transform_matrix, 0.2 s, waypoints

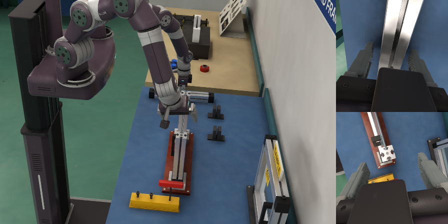R 433 -229 349, 25 48 -84, 97 -14 21, 94. L 431 464 29, 0 0 -100, 2 -100 0, 68. Base. Camera 424 -1462 1191, -2 83 -55, 100 7 6
right matrix: 0.017 0.969 0.248 0.433 0.866 -0.138 0.481 -0.229 0.500 0.207 -0.841 0.349; gripper: 0.094
left matrix: 1.000 0.020 0.001 0.431 0.020 -1.000 0.000 0.464 0.001 0.000 -1.000 0.029; gripper: 0.068
base: 0.000 0.000 0.000

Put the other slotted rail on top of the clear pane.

right matrix: 0.017 0.969 0.248 0.433 0.865 -0.139 0.482 -0.230 0.502 0.206 -0.840 0.349
left matrix: 1.000 0.020 0.000 0.431 0.020 -1.000 0.000 0.464 0.000 0.000 -1.000 0.029; gripper: 0.028
